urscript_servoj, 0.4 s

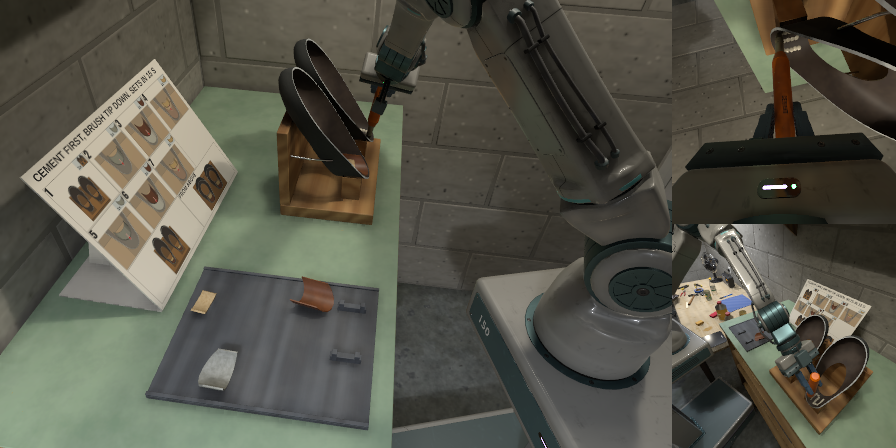R joints 34 41 -50 107 65 6 -14, 200 -620 204, -11 -71 -70, 94 -31 16, 25. Torso joints 554. Camera 501 311 665, -17 -73 -66, -98 19 4
servoj([0.5863, 0.7118, -0.8654, 1.8665, 1.1283, 0.1045, -0.2525])
rq_move(197)
set_torso([0.554])

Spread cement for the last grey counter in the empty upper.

servoj([0.4915, 0.7500, -0.9653, 1.8625, 1.1109, 0.1631, -0.1796])
rq_move(255)
